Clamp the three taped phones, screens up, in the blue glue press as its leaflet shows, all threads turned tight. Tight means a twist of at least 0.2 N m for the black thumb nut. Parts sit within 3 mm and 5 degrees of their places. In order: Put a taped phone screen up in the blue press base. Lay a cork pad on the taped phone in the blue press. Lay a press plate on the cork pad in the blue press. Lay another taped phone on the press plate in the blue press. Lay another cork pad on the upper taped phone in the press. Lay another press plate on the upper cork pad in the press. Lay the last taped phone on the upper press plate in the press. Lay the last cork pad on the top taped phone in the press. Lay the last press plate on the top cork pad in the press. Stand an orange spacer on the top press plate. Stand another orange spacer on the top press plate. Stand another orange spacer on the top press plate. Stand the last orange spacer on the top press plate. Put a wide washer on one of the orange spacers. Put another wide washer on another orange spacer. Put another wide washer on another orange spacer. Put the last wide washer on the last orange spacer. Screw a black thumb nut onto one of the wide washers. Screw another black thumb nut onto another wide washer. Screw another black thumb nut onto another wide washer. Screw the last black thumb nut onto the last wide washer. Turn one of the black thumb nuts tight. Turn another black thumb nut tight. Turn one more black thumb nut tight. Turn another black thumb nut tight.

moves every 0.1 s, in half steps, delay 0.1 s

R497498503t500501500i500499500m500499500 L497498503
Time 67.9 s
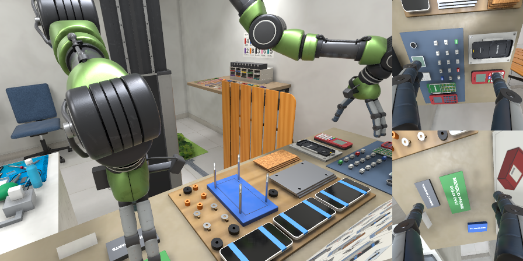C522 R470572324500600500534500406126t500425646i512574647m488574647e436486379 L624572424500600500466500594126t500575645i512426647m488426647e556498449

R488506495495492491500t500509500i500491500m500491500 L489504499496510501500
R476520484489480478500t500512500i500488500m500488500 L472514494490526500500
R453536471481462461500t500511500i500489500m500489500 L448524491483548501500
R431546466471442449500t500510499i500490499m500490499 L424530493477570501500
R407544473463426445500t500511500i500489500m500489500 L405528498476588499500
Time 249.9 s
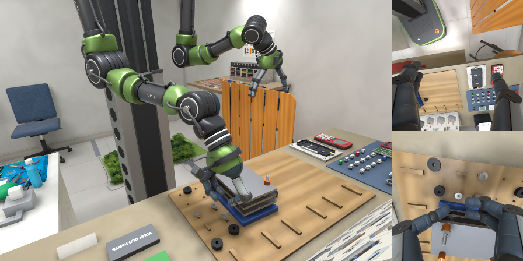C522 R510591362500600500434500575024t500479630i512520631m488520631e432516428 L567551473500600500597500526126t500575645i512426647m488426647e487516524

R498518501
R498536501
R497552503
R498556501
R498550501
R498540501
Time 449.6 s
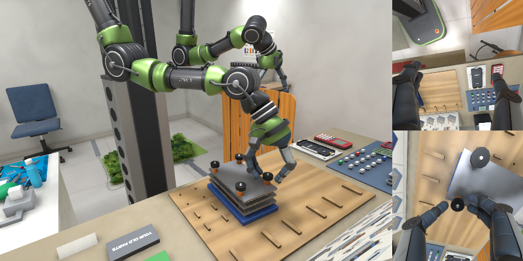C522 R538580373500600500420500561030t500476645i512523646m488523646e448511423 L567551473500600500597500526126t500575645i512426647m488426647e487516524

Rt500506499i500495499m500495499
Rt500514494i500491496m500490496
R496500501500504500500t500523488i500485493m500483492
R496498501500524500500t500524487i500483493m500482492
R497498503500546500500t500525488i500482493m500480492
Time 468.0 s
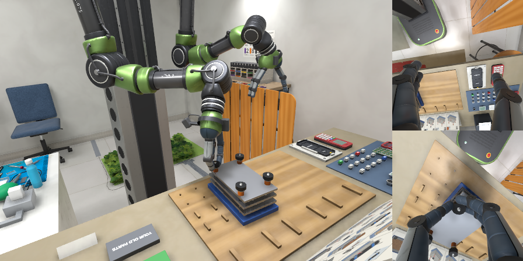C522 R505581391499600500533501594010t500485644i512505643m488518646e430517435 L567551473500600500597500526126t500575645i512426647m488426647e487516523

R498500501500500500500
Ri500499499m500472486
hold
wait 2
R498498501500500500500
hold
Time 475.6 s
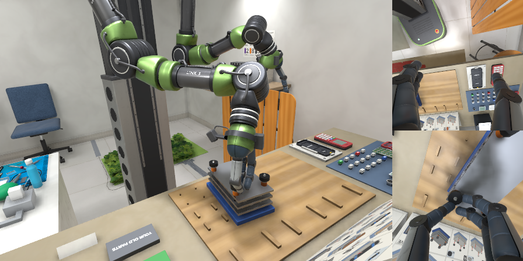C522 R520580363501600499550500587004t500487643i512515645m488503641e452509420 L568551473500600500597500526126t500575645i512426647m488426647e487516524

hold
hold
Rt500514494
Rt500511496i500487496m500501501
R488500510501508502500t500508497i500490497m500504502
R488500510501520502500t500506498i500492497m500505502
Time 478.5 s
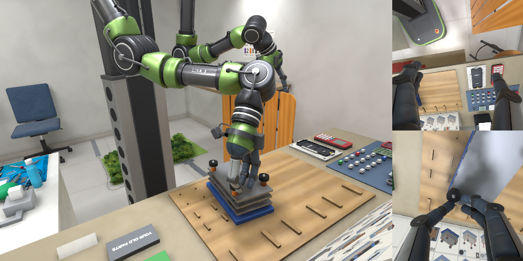C522 R521579363501600498563501577014t500484646i512515647m488515647e456507418 L567551473500600500597500526126t500575645i512426647m488426647e487516524

hold
hold
hold
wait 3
R491500505
R479504512503500503500
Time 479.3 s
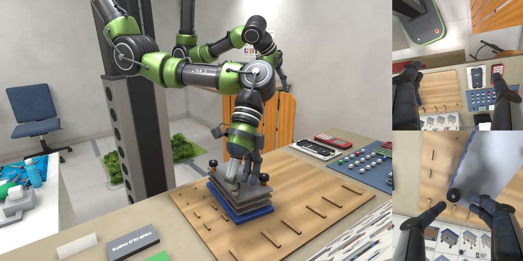C522 R521579363501600498563501577042t500470645i512529647m488529647e457507418 L567551473500600500597500526126t500575645i512426647m488426647e487516524

R468508518505500503500
R468508518
R475504513504482502500
R485502507503444500500
R491500505503406500500
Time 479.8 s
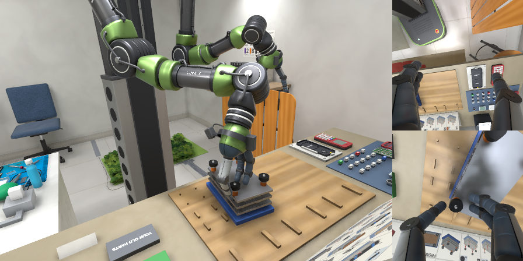C522 R516580366499600501562500578042t500470645i512529647m488529647e453509420 L567551473500600500597500526126t500575645i512426647m488426647e487516524

R494500502502382499500
R496498501500372497500
R497498500500370497500
R497498500500368497500
R499498498500370497500
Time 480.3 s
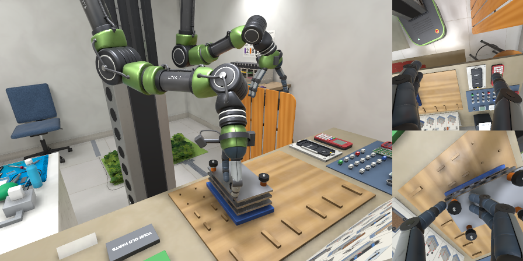C522 R515581366498600502491498600042t500470645i512529647m488529647e440514426 L567551473500600500597500526126t500575645i512426647m488426647e487516524

R499498498499388496500
R500496497498426494500
hold
hold
hold
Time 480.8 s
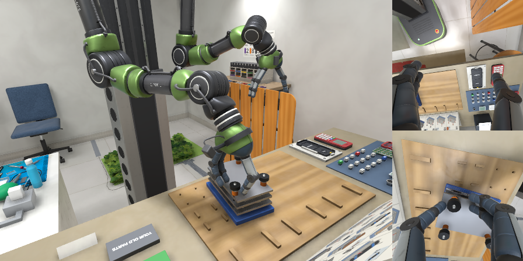C522 R515581366499600501430499571042t500470645i512529647m488529647e433516428 L567551473500600500597500526126t500575645i512426647m488426647e487516523

hold
hold
hold
R496500501
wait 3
R500498497t500503500i500497500m500497500
R503496495t500507498i500495499m500495499
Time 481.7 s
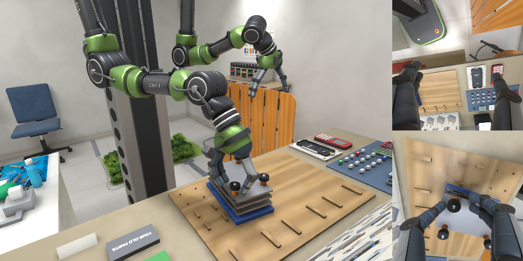C522 R515581366499600501429499571042t500470645i512529647m488529647e433516428 L567551473500600500597500526126t500575645i512426647m488426647e487516524

R503496495497500500500t500503500i500498500m500497500
R502496496t500508498i500494499m500494499
Rt500498501i500501501m500501501
Rt500498501
hold
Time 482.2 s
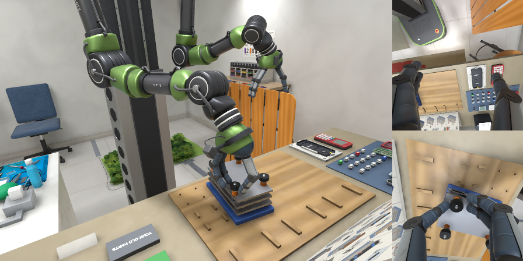C522 R516580365499600500429500571030t500477644i512524646m488524646e433516427 L567551473500600500597500526126t500575645i512426647m488426647e487516524

Ri500501500m500501500
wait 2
R498498501500504500500t500509500i500491500m500491500
R501498502502506499500t500503499i500497499m500497499
Rt500512496i500490497m500490497
Rt500505500i500495500m500495500
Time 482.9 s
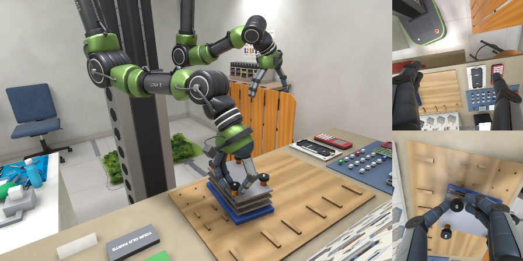C522 R516580365500600500431500572026t500478645i512521646m488521646e434516427 L567551473500600500597500526126t500575645i512426647m488426647e487516524

Rt500498501i500497501m500497501
R497500503500504500500t500497501i500498501m500498501
R497500503500524500500t500503499i500499500m500499500
R498500501498546501500t500516495i500491497m500491497
R500498500498564501500t500525489i500483493m500483493
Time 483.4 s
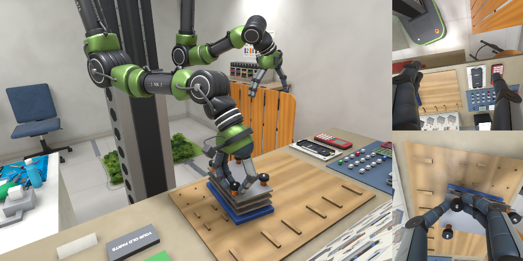C522 R516580365500600500436500577020t500479645i512516646m488516646e434515427 L567551473500600500597500526126t500575645i512426647m488426647e487516524

R498498501498570501500t500528486i500481491m500481491
R497498503500572500500
R497498503499574498500i500482492m500481492
R498496504499576498500
R500498503500480500500i500484493m500478490
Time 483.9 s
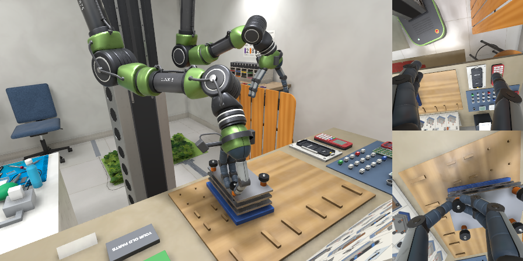C522 R516580364500600500479499598013t500483644i512511644m488516646e438515426 L567551472500600500597500526126t500575645i512426647m488426647e487516524

Rt500525488i500488495m500477490
hold
hold
hold
R505496506499518498500
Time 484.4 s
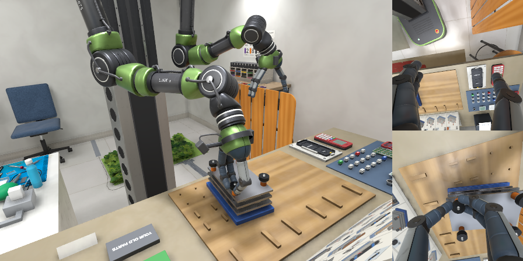C522 R515580364499600501466499594012t500484644i512509644m488516646e437515426 L567551473500600500597500526126t500575645i512426647m488426647e487516524

R508496509497538497500
R508496509497556497500
R508496509497562497500
R509496508499564498500
R508496506499560498500
